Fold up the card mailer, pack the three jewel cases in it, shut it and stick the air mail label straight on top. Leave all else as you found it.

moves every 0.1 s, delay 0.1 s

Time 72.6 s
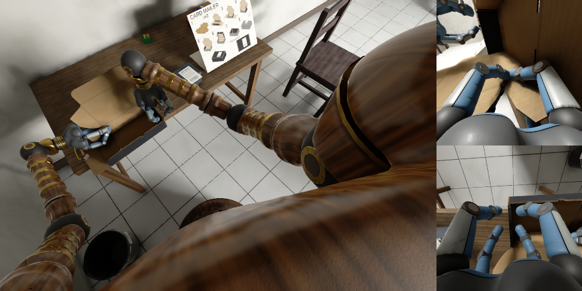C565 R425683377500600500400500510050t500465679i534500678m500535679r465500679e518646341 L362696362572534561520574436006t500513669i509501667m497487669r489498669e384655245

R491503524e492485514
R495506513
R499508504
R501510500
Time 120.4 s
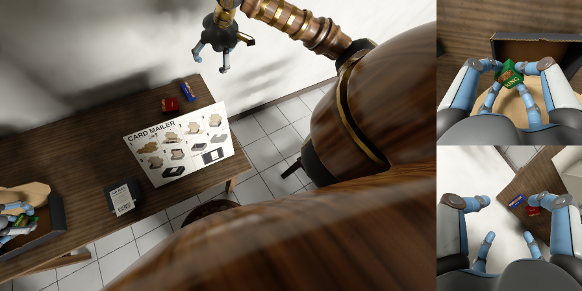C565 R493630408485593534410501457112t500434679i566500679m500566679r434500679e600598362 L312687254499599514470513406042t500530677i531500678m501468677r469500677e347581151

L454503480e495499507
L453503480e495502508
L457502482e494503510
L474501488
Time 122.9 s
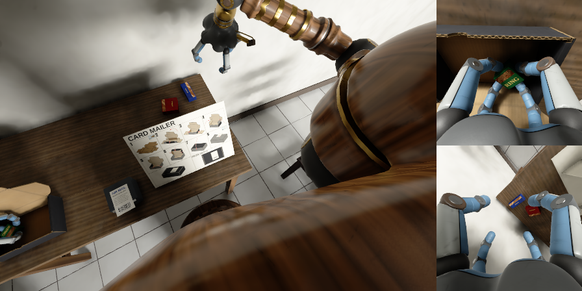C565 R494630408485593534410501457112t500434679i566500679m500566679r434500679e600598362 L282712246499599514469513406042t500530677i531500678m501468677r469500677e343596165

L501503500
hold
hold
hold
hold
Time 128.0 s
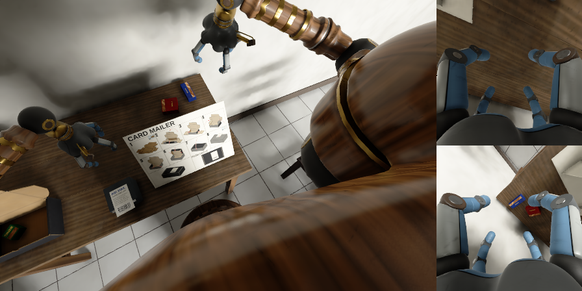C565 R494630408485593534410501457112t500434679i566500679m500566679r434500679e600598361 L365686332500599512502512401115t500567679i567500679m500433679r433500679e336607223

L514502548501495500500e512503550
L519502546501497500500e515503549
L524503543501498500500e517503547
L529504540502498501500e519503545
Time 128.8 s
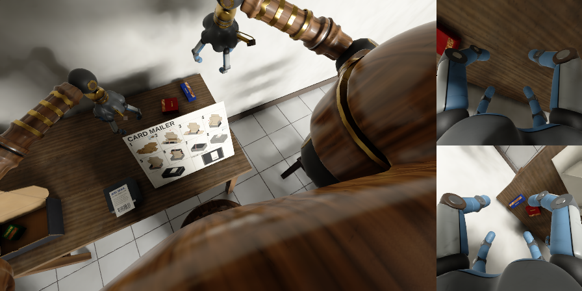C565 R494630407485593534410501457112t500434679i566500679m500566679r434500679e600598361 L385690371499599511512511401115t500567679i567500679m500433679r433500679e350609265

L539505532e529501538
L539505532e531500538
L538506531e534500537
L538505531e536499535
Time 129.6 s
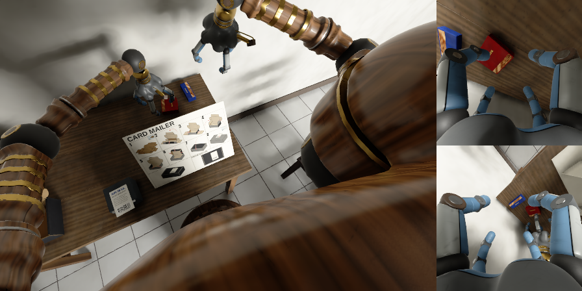C565 R494630407485593534410501457112t500434679i566500679m500566679r434500679e600598361 L419695401500599511512511401115t500567679i567500679m500433679r433500679e380608298

L513500510
hold
hold
hold
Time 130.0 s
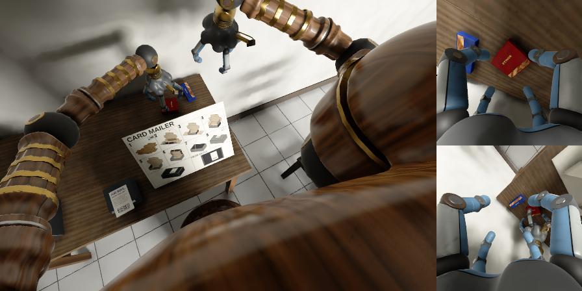C565 R493630407485593534410501457112t500434679i566500679m500566679r434500679e599598360 L427697407499599511512511401115t500567679i567500679m500433679r433500679e388607303

hold
hold
L499499498
hold
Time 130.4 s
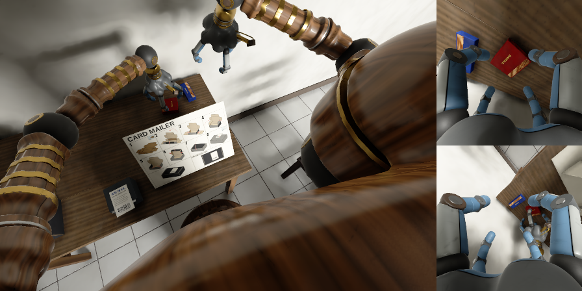C565 R493630407485593534410501457112t500434679i566500679m500566679r434500679e600598361 L427697407499599512512512401115t500567679i567500679m500433679r433500679e388607303

hold
hold
hold
L501514500500495500500t500501500i501500500r499500500
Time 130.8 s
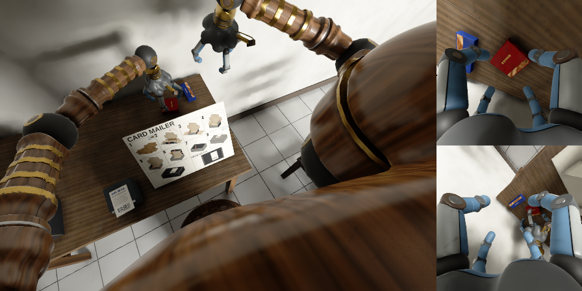C565 R493630407485593534410501457112t500434679i566500679m500566679r434500679e600598361 L427697407499599512512512401115t500567679i567500679m500433679r433500679e388607303

L502529501500492499500
L502531500501494499500
L500525500501496500500
L500522498
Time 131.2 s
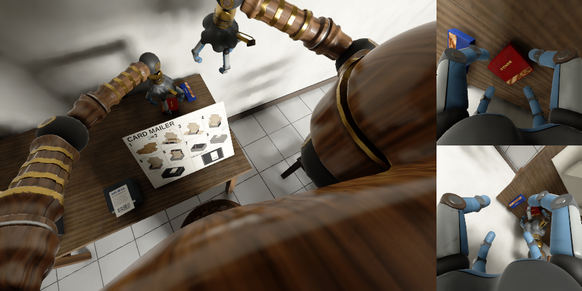C565 R493630407485593534410501457112t500434679i566500679m500566679r434500679e600598360 L427707408499599512520512403116t500568679i568500678m500433679r432500679e393612303

L500519498
L499510498e508501503
L500502498
hold
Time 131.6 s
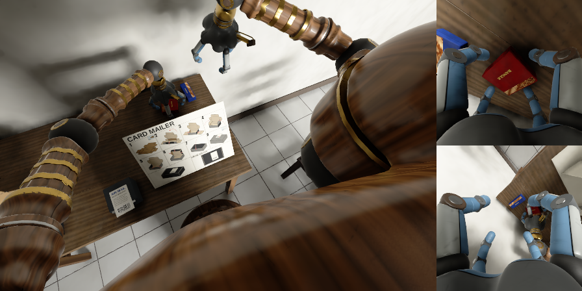C565 R493630407485593534410501457112t500434679i566500679m500566679r434500679e600598361 L427715408499599512522512403116t500568679i568500678m500433679r432500679e397614304

hold
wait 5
L499499498t500494500i494500500m500505500r506500500
Lt500489500i489500500m500511500r511500500
Lt500488500i488500500m500512500r512500500
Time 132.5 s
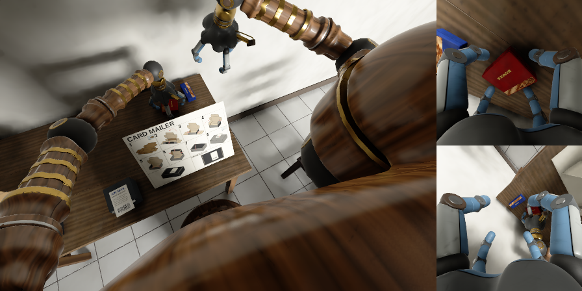C565 R493630407485593534410501457112t500434679i566500679m500566679r434500679e600598361 L427715408499599512522512403114t500567679i567500679m500433679r433500679e397614304

Lt500488500i488500500m500512500r512500500
Lt500489500i488500500m500512500r512500500
Lt500495499i494500499m500506499r506500499
Lt500485495i480500494m500522493r521500493
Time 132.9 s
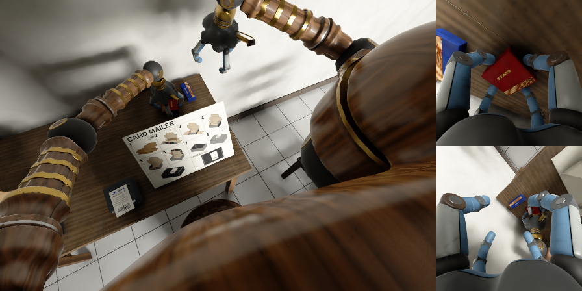C565 R493630407485593534410501457112t500434679i566500679m500566679r434500679e600598361 L427715408499599512522512403087t500553679i553500679m500446679r447500679e397614304

L500499498t500474489i464500485m500537484r537500484
Lt500469487i458500481m500543480r543500480
Li458500481
hold
Lm499542482
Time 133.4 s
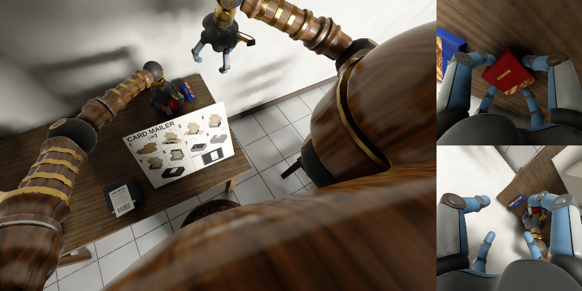C565 R493630407485593534410501457112t500434679i566500679m500566679r434500679e600598361 L427715408499599512522512403082t500550678i551500678m501448678r449500678e397614304

hold
L500491498
L500477498
L494468495
L485468487
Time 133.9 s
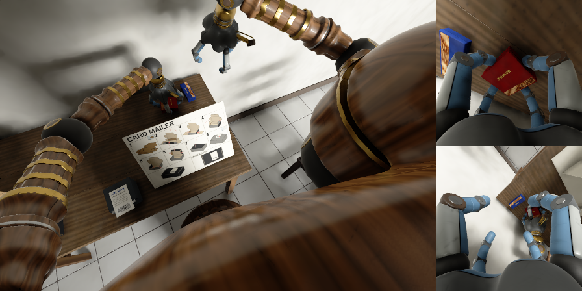C565 R493630407485593534410501457112t500434679i566500679m500566679r434500679e600598360 L427708408499599513521513403082t500550678i551500678m501448678r449500678e394613303

L476475478e467494484
L466484471e463498477
L460489467e462502471
L459491465e464502469
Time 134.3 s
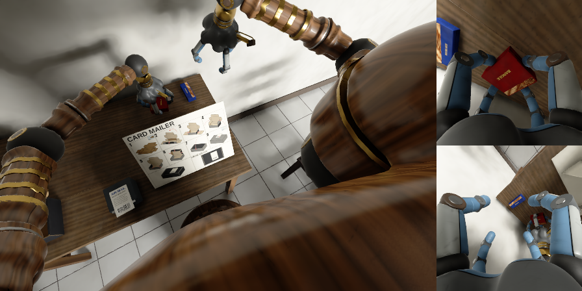C565 R493630407485593534410501457112t500434679i566500679m500566679r434500679e600598361 L415699398499599513522513403082t500550678i551500678m501449678r449500678e378611295

L459491465e466501468
L459490465e469500467
L459490465e471499467
L459490465e473499466
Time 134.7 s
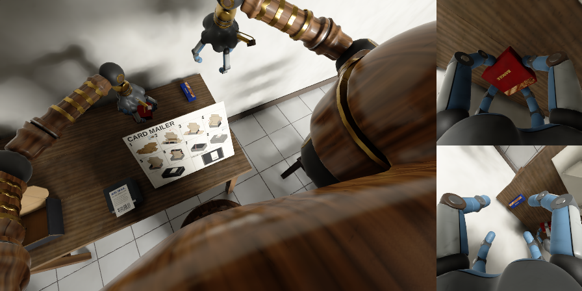C565 R494630407485593534410501457112t500434679i566500679m500566679r434500679e600598361 L397695383499599513522513403082t500550678i551500678m500449678r449500678e362612279

L460491465e476499467
L459491465e477497465
L460491464e478496464
L463491461499501500500e480496462
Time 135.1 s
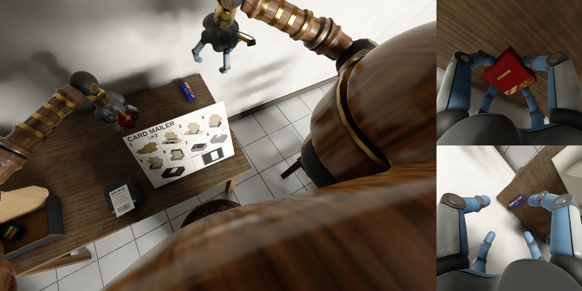C565 R494630407485593534410501457112t500434679i566500679m500566679r434500679e600598361 L380691368499599513522513403082t500550678i551500678m500449678r449500678e349611262

R496506502499498499500t500502500i497500500m500497500r503500500 L468491458499502500500e482496460
R488519507498494496500t500506499i492500499m500492499r508500499 L473491455499503500500e484497458
R482527510498491495500t500502500i498500500m500498500r503500500 L479493452499504499500e486497456
R480529512498490495500t500499500i501500500m500502500r498500500 L484495450499505499500e488497454
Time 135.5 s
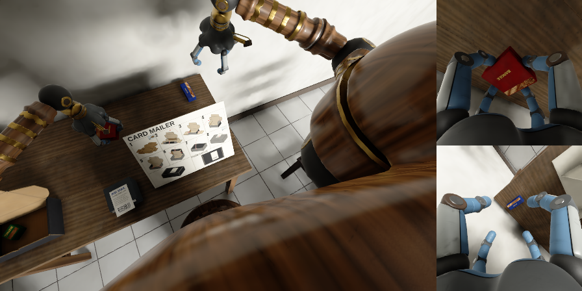C565 R490636410487594531413503452104t500437678i562500678m500561678r439500679e598598362 L366687349499599513518513402082t500550678i551500678m500449678r449500678e340610242

R480529512497490495500 L490495448499507500500e490496453
R481529511497490495500 L497495446499508500500e493496454
R482528511498490496500 L501495446499508500500e495495454
R482528512498490497500 L502495447499508500500e498495454
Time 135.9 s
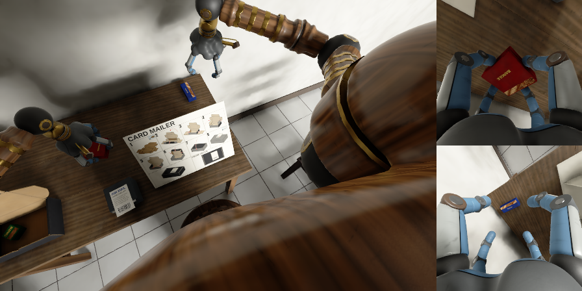C565 R482649415490597524422507438110t500435679i564500679m500565678r435500679e589599367 L363685326501599513507513401082t500550678i551500678m500449678r449500678e336608219

R482529512497490496500 L503496447499508499500e500493454
R482530512497490496500 L503496447499508499500e502491453
R481529512497490497500 L500497447499508499500e504489452
R481529512497490497500 L497497447499508499500e506486452
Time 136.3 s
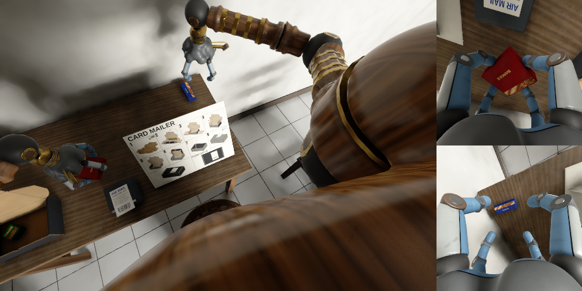C565 R473663421493598517433508426110t500435679i564500678m500565678r435500679e578600371 L364684303502599513495513401082t500550678i551500678m500449678r449500678e336605196

R482529512497489497500 L491498448499508500500e508483452
R482529512497489497500 L482499451499508500500e509481454
R482529512497490498500 L473501456499507499500e510481459
R481529512497490498500 L466502462499507499500e509481467
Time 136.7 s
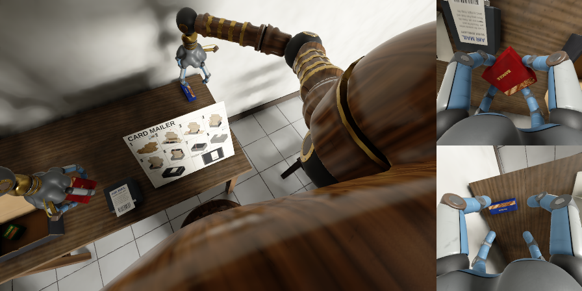C565 R465676427496599510447506416110t500435679i564500678m500565678r435500679e564601374 L358683281504599512483513402082t500550678i551500678m500449678r449500678e340598172

R481528513497490498500 L461503466499507500500e508483474
R482529513497490498500 L458504468499506500500e507485479
R482529512497490498500 L457503471500505500500e506487484
R482529512497489498500 L455503475500504501500e503488489
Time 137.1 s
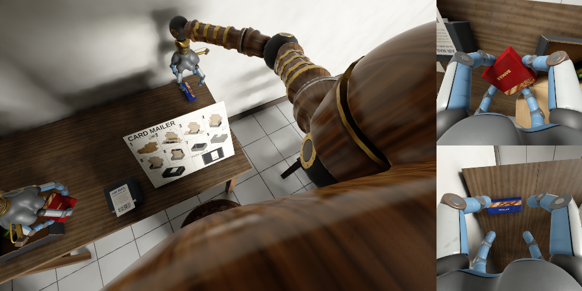C565 R456690433499600503461502408110t500435679i564500678m500565678r435500679e548603376 L340686266506599511473512405082t500550678i551500678m500449678r449500678e345590158

R487522509498492499500 L454504477e501492495
R495510504 L453504481e499496500
L453504483500500500500e497498504
L453504483e496500506
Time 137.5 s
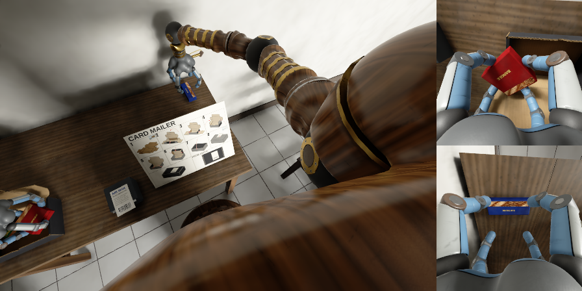C565 R452698436501600500469500405110t500435679i564500678m500565678r435500679e534604375 L319688257506599511470512405082t500550678i551500678m500449678r449500678e347587154

L463502488e495501508
L484500495
L498499499
hold
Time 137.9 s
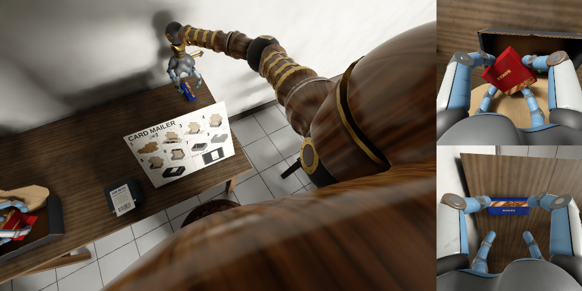C565 R452698436500600500469500405110t500435679i564500678m500565678r435500679e535604375 L306689253507599511470513405082t500550678i551500678m500449678r449500678e346586156

hold
R501499499500499500500 L502499500500500501500
R501501499t500499500i502500500 L501502500
R501514500 L497514499500502500500
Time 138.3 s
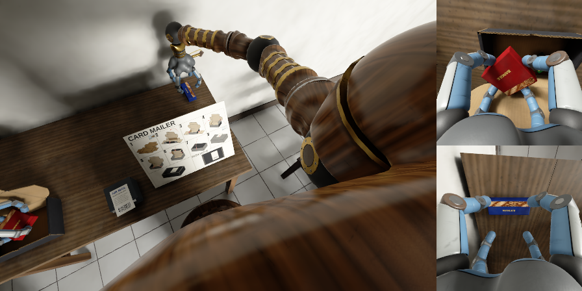C565 R452698436500600500470500405110t500435679i564500678m500565678r435500679e534604375 L305690253506599511470512405082t500550678i551500678m500449678r449500678e346586156

R501527500 L494527499500504500500
R500529500 L497531500
R500525500 L501528501e499515510
R502522499 L503523500
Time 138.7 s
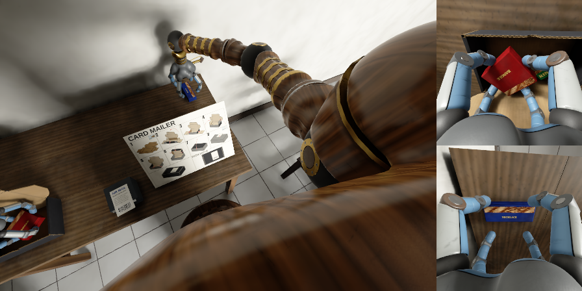C565 R452709436500600500470500405111t500435679i565500678m500565678r435500679e530608372 L304702253507599511467512407082t500550678i551500678m500449678r449500678e346593159

R502519499 L503519499
R502510499 L502516499
L501514500
L501511499
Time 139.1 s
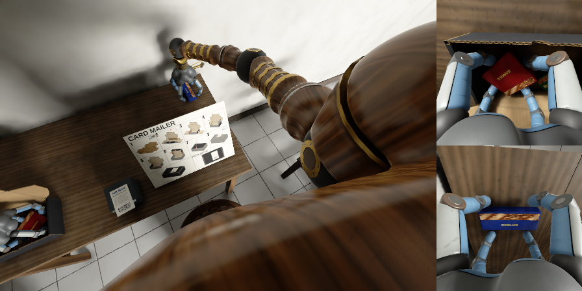C565 R452715436500600500470500405111t500435679i566500678m500565678r435500679e526612370 L304711253506599511467512407082t500550678i551500678m500449678r449500678e347598161

R501499499 L501507499
L501503500
hold
hold
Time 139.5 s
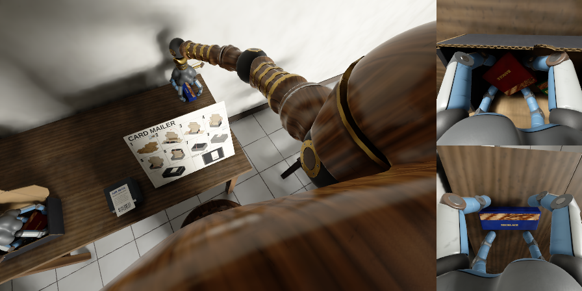C565 R452715436500600500470500405111t500435679i566500678m500565678r435500679e526612370 L304714253506599511467512406082t500550678i551500678m500449678r449500678e347600162

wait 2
L502498500
R502500500
L502498500
hold
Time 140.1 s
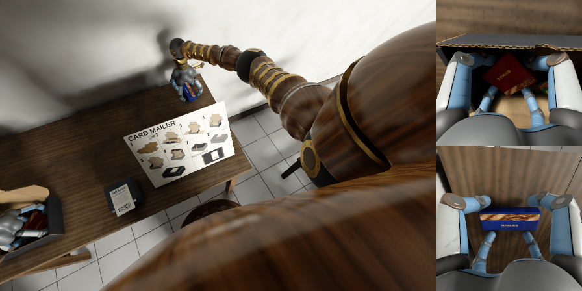C565 R452716436500600500470500405111t500435679i566500678m500565678r435500679e526612370 L304714253506599511467512406082t500550678i551500678m500449678r449500678e347600162

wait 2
Rt500505500i495500500m500495500r506500500 L501499500t500485495i477500493m499522493r523500493
Rt500511500i489500500m500489500r511500500 Lt500499500i499500500m500501500r501500500
Rt500512500i488500500m500488500r512500500 Lt500501500i501500500m500499500r499500500
Rt500512500i488500500m500488500r512500500 Lt500501500i501500500m500499500r499500500
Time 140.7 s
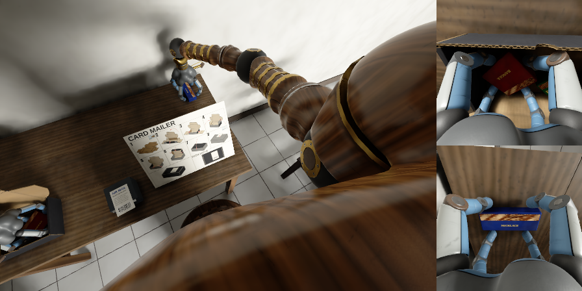C565 R452716436500600500470500405097t500442679i559500679m500558679r442500679e526612370 L304714253506599511467512406086t500552679i552500678m500447678r447500678e347601162

Rt500512500i489500500m500489500r512500500 Lt500501500i501500500m500499500r499500500
Rt500512500i489500500m500489500r512500500 Lt500502500i502500500m500499500r498500500
Rt500503499i496500499m500496499r504500499 Lt500505500i505500500m500496500r496500500
Rt500512495i482500493m500482493r519499492 Lt500505500m500495500r496500500
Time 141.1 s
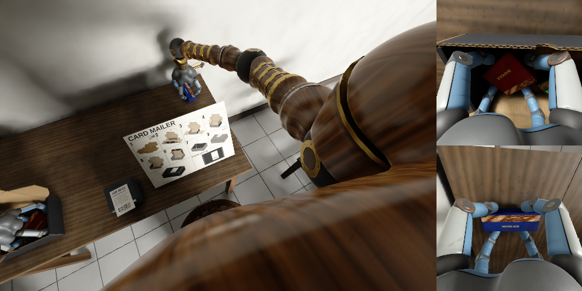C565 R452716436500600500470500405073t500454679i547500679m500547679r453501680e526612370 L304714253506599511467512406090t500555679i555500678m500445678r445500679e347601162

Rt500523489i467501485m500467484r535499483 Lt500503500i503500500m500497500
Rt500528486i460502480m501460480r542498478
Rt500526488i465505483m504466483r539494480 Lm500501500
Rt500525488i471512485m511472486r530484485
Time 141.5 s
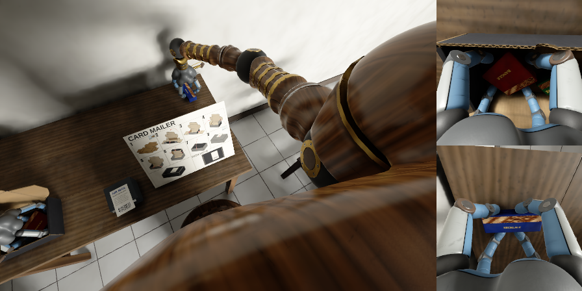C565 R452716436500600500470500405056t500459676i536491674m492535673r466512673e526612370 L304714253506599511467512406098t500559679i558500678m500441678r442500679e347601162

Ri474518487m514476488r524477488
Rt500523489i475520487m515478489r521474489
Rt500522490i476522488m516479490r521472489
R501491499t500520491i477523489m518480491r520470489 L501492499
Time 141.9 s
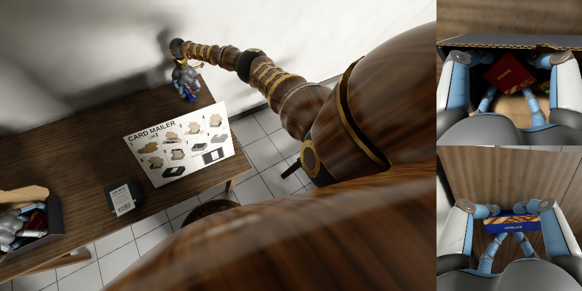C565 R452716436500600500470500405054t500460676i535490674m491534674r467513674e526612370 L304714253506599511467512406097t500559679i558500678m500442678r442500679e347601162

R501478499t500519492i478524489m519481491r520468489 L501480499
R502469499500501500500i478524489m520481491r520469489e509486508 L502472499e496483498
R503467498t499518492i479525488m521481490r519469489e509484508 L502470498
R503464496500504500500t499517492i480526489m522482490r519470490e511486508 L502469495
